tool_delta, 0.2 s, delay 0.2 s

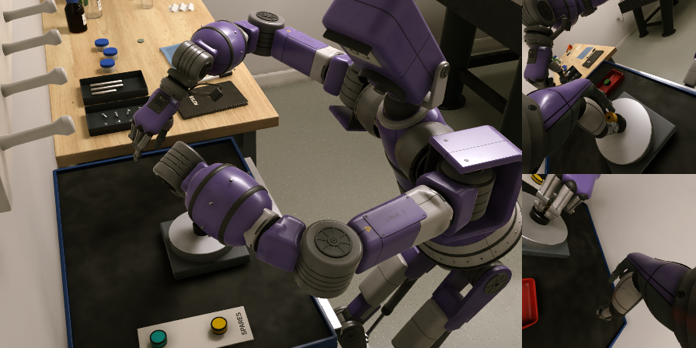R -256 763 1082, -33 94 8, -50 -10 -86, 35, tips 16 12 124, 15 81 125, 6 43 74, -10 40 66. L -125 796 904, 0 100 0, 1 0 -100, 19, tips 17 -30 124, 24 -64 125, 6 -64 125, -10 -43 56. Base. Camera 888, 0 61 79, 100 1 0

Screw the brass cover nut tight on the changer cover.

R500500500500500500501t500500500i500500500m500500500r500500500 L499500500500500516505t499503500i500498500m500498500r500502500 B500500500
